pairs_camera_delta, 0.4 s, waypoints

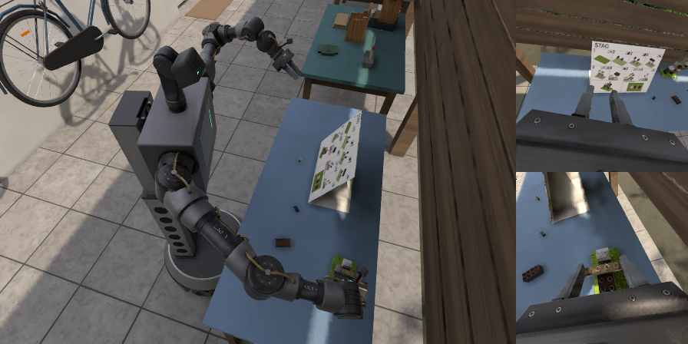R 325 359 1036, 29 -15 95, 92 30 -24, 63. L 185 -454 1351, 71 67 20, -49 69 -54, 30. Base. Camera 1170, 0 -62 -79

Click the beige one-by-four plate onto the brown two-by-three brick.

R: position x=+0 y=+5 z=+5 rotation rx=-0.2 ry=-0.1 rz=-0.1 grip=-9 | L: position x=+0 y=+0 z=+0
